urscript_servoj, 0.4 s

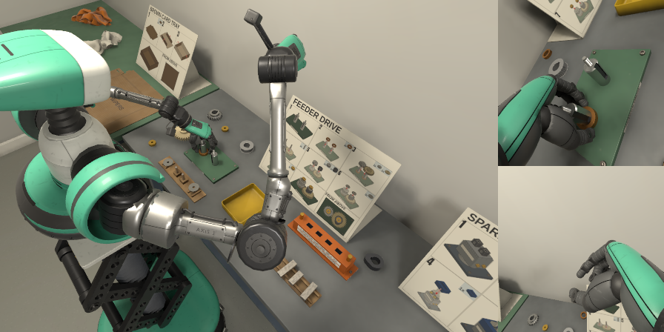R joints 76 57 -28 109 -94 71 -117, 493 -157 516, 17 77 -62, 98 -5 20, 10, tips 15 29 124, 15 64 125, 6 44 74, -10 41 66, -21 39 59. L joints 46 59 -67 121 48 -51 23, 414 113 27, -1 -1 -100, -76 65 0, 34, tips 15 -20 125, 24 -69 126, 6 -68 126, -10 -43 56, -22 -42 51. Torso joints 319. Base. Camera -30 -687 938, 43 51 -75, 76 -65 0
servoj([1.3332, 0.9910, -0.4892, 1.8996, -1.6388, 1.2307, -2.0407]) # right
rq_move(229) # right
set_thumb([0.015, 0.029, 0.124]) # right
set_index([0.015, 0.064, 0.125]) # right
set_middle([0.006, 0.044, 0.074]) # right
set_ring([-0.010, 0.041, 0.066]) # right
set_little([-0.021, 0.039, 0.059]) # right
servoj([0.8070, 1.0283, -1.1763, 2.1097, 0.8327, -0.8875, 0.4094]) # left
rq_move(165) # left
set_thumb([0.015, -0.020, 0.125]) # left
set_index([0.024, -0.069, 0.126]) # left
set_middle([0.006, -0.068, 0.126]) # left
set_ring([-0.010, -0.043, 0.056]) # left
set_little([-0.022, -0.042, 0.051]) # left
set_torso([0.319])
set_base([0.000, 0.000, 0.0000])

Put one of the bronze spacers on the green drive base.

rq_move(230) # right
set_index([0.016, 0.064, 0.125]) # right
set_middle([0.006, 0.044, 0.075]) # right
servoj([0.8263, 1.0376, -1.1615, 2.1320, 0.8604, -0.9143, 0.4089]) # left
rq_move(124) # left
set_thumb([0.015, -0.013, 0.125]) # left
set_index([0.023, -0.078, 0.126]) # left
set_middle([0.006, -0.078, 0.126]) # left
set_ring([-0.010, -0.042, 0.059]) # left
set_little([-0.022, -0.041, 0.054]) # left
